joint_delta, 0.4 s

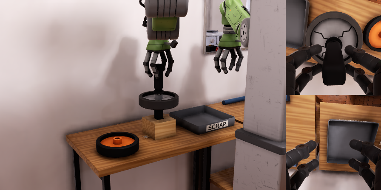R joints 33 -3 54 59 124 142 2, 456 -438 980, 0 0 -100, 0 100 0, 53, tips 18 -35 146, 18 34 146, -18 34 146, -18 -34 146. L joints -36 40 13 51 133 129 86, 545 -135 988, 0 0 -100, -12 99 0, 36, tips 18 26 147, 18 -26 147, -18 -26 146, -18 26 147. Torso joints 822. Base. Camera -495 673 1274, 79 -55 -27, -58 -82 -2

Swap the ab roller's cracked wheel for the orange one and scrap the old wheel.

R500500500500500500500501i500501500m500501500r500499500 L501483548458510488027499t500500500i500500500m500500500r500500500 B500500500
